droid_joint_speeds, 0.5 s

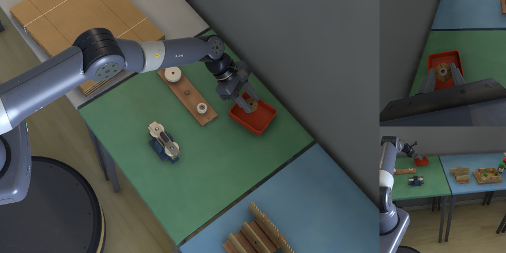R joints -15 84 30 -52 51 -95, 812 67 67, 53 -49 -69, -66 -75 2, 36. Torso joints 537. Base. Camera 435 -523 1292, 14 41 -90, 98 -21 5

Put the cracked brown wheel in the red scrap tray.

[0.01, 0.05, -0.11, 0.05, 0.01, -0.08, 0.76, 0.000, 0.000, 0.000, 0.000]
